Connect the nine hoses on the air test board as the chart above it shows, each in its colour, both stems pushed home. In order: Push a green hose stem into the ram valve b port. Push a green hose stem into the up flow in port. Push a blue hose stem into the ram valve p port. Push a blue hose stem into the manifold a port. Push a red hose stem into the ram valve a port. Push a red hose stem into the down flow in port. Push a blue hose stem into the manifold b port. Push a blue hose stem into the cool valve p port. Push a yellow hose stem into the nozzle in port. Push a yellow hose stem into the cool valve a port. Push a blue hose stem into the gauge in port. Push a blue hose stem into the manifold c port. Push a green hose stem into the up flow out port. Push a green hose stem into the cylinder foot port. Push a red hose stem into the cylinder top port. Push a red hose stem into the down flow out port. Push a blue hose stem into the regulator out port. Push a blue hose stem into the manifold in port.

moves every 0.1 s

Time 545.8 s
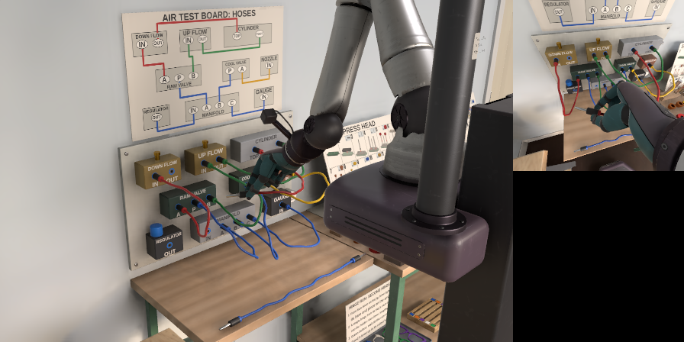C520 R498609521445582486483505598002t515536625i516560626m507545563r490543556l478542551e557487525

R475483501497526502500e473488473
R475486502497526502500e474493478
R474490505497527501500e474498484
R473494508497527501500e473504490
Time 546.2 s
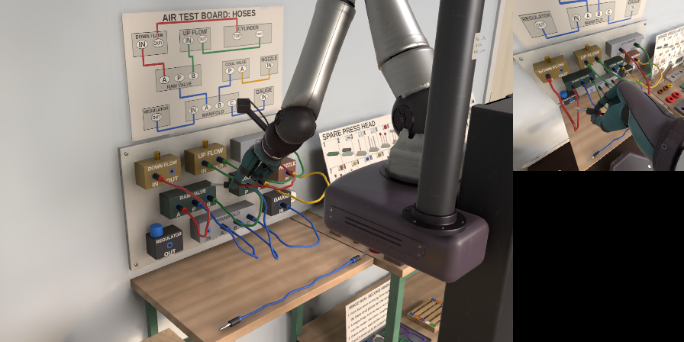C520 R489605523441581501514508599002t515536625i516560626m507545563r490543556l478542551e549484518

R472498511497527501500
R472501512497526501500
R472503514497526501500
R471504516497526501500
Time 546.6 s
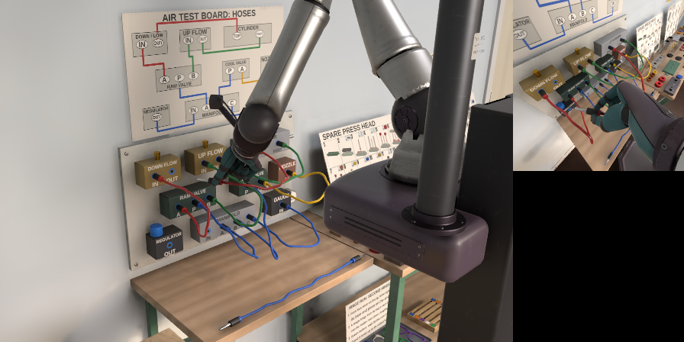C520 R479605527442580515540512591001t515536624i516560626m507545563r490543556l478542551e541487517

R470507519497527500500
R468509523497526500500
R467511527498525499500
R467512529499523499500
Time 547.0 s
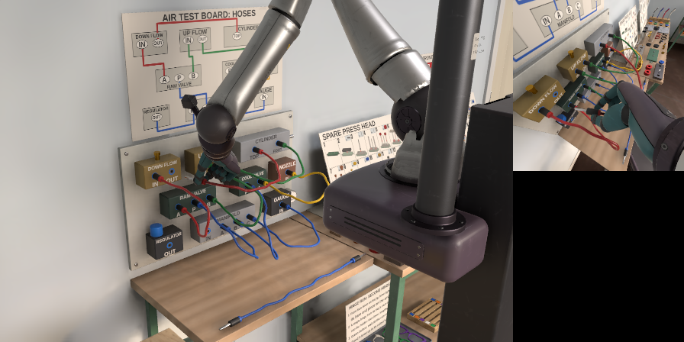C520 R469608535449581528563514576001t515536624i516560626m507545563r490543556l478542551e531494519

R470510528499518499500
R475507526499513499500
R483503520
R489501514500504500500
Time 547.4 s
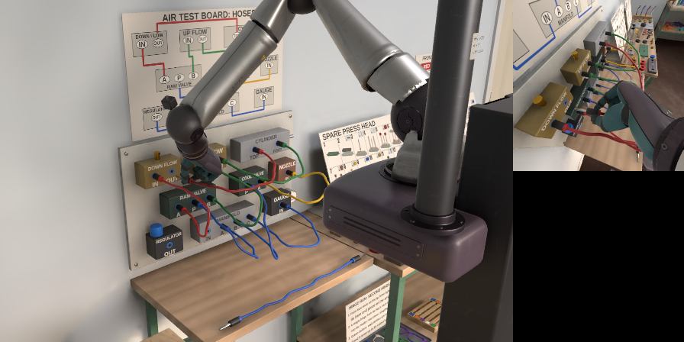C520 R461610543454582534574514566001t515536624i516560626m507545563r490543556l478542551e525502521

hold
R498499504
hold
hold
hold
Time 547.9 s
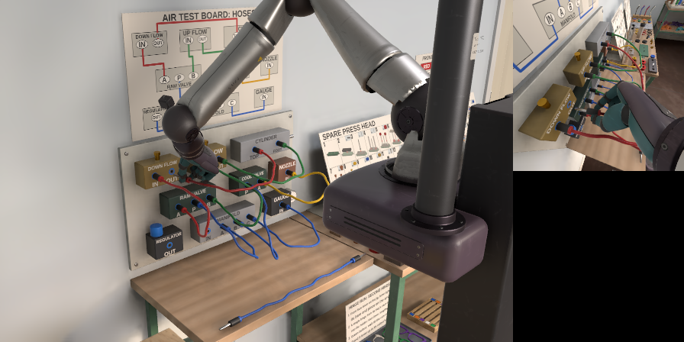C520 R460610544454582535574514566001t515536624i516560626m507545563r490543556l478542551e524503522

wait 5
R500499502501503501500
R498498504502506502500
R495499507503507502500
R493499509502506502500t504520493
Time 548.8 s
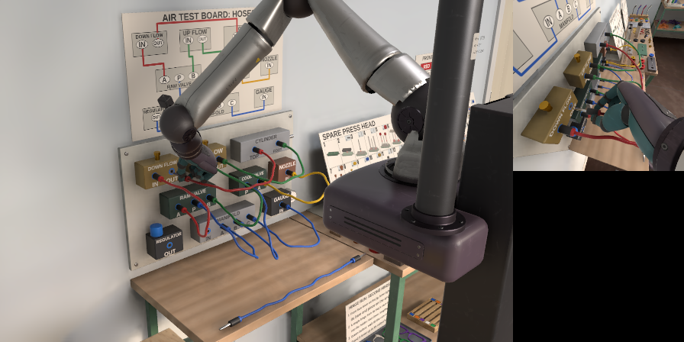C520 R459610545454581537576514563001t515536624i516560626m507545563r490543556l478542551e523504521

R493500509
R494499509
hold
hold
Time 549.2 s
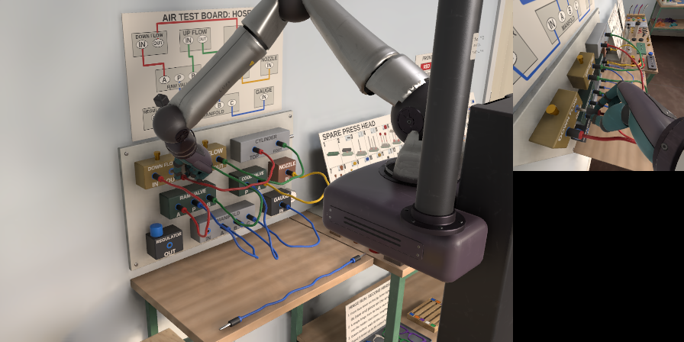C520 R457610548455580540579514560002t515536625i516560626m507545563r490543556l478542551e521506522

hold
hold
R501499501t503524491i504476490
R500499502t505535483i507466482m500500501r500500501
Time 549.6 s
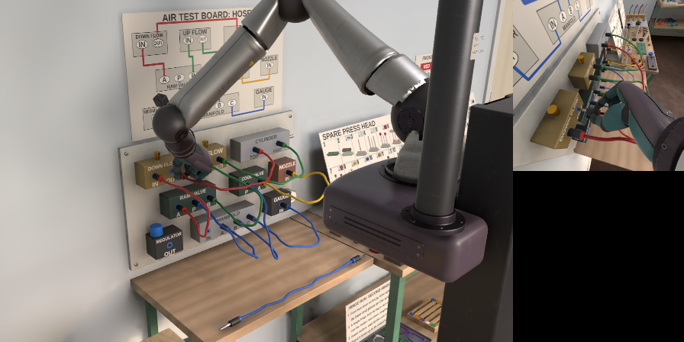C520 R456610549455580540579514560001t515536625i517560626m507545563r490543556l478542551e521506522

R498499504t506536481i507464480
R496499505i506463479
R495499506r500500499
R495499507
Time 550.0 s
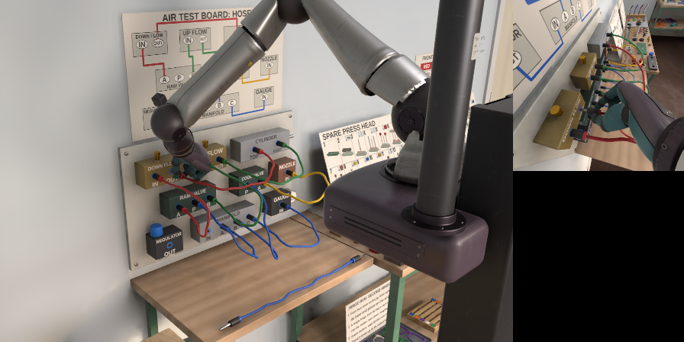C520 R455610550455580540579514560000t514537624i516560626m507545563r490543556l478542551e521507522

R495499507
hold
hold
R500498502501500501500
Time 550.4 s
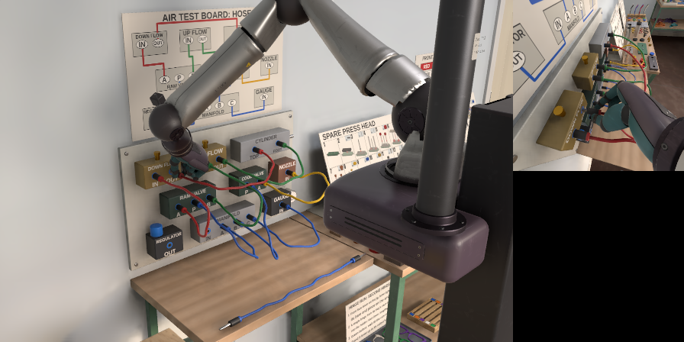C520 R454610551455580540579514560000t514537624i516560626m507545563r490543556l478542551e521508522

hold
hold
hold
R498498503
R495498505
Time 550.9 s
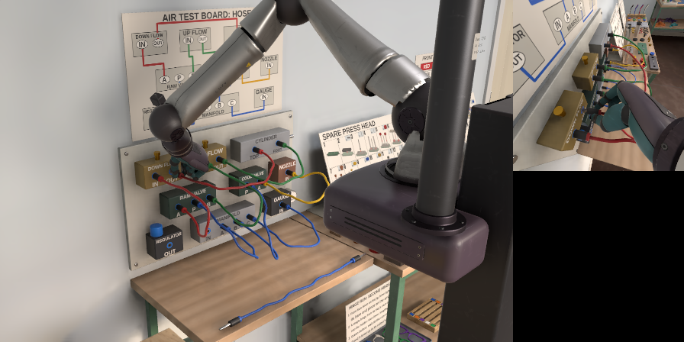C520 R454610551455580541579514560000t514537624i516560626m507545563r490543556l478542551e521508522

R493498508
R491498510
R490498512
R489498513
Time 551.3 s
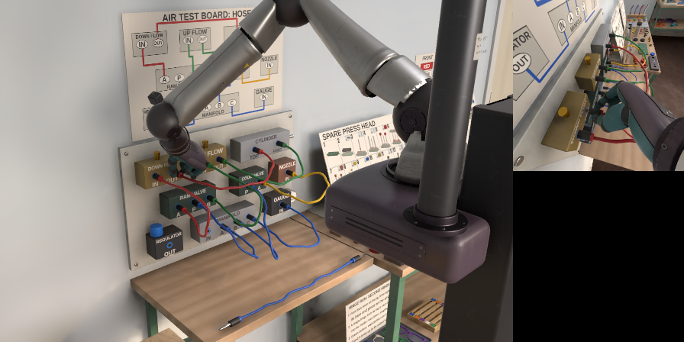C520 R453610552455580541579514560000t511538623i516560626m507545563r490543556l478542551e520509522

Rt511534483i508463480m500500499
hold
hold
hold
hold
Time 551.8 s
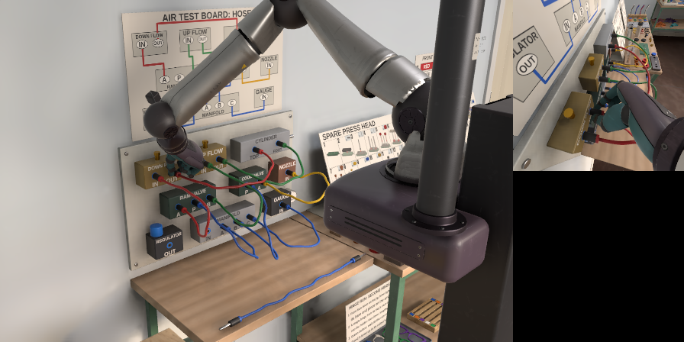C520 R451610554455580541579514560000t512538624i515560626m507545563r490543556l478542551e520510523

R497499503t513539478i510459475
Rt514542475i511456472
R496499504t514542474i511455471
R496499505
R496499506i511454470
hold
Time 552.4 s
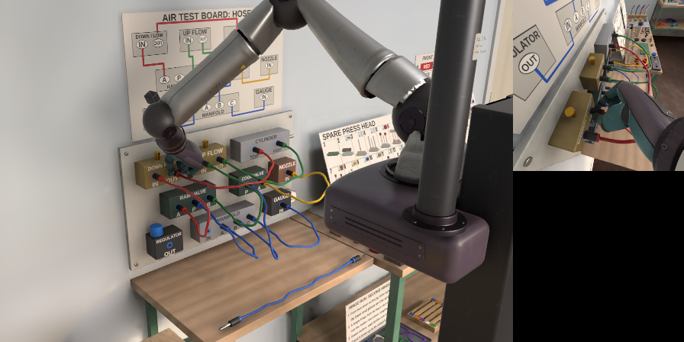C520 R451610554455580541579514560000t512540623i515562626m507545563r490543556l478542551e519510523

Rt513539476i512452469
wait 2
R498499505t507521491i505473489
R499499504t501500500i500500501
R500498502t500498500i499502500
R502497500t501497500i500504500
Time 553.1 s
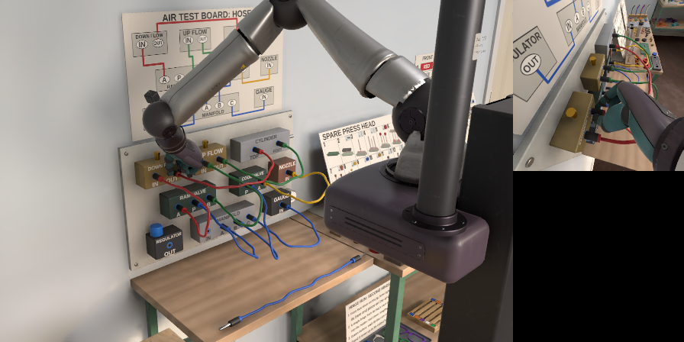C520 R450609555455579541579514560002t511538623i515564627m507545562r490543556l478542551e519510523

R507492495500500500500t502493500i500505499m500500502r500499502l500499501
R513485489t503492501i500503499m500497504r500497503l501497503
R519479483500499500500t503493501i500499499m499499507r500499505l501498505
R525477479500496500500t502497501i500497500m499500506r500499503
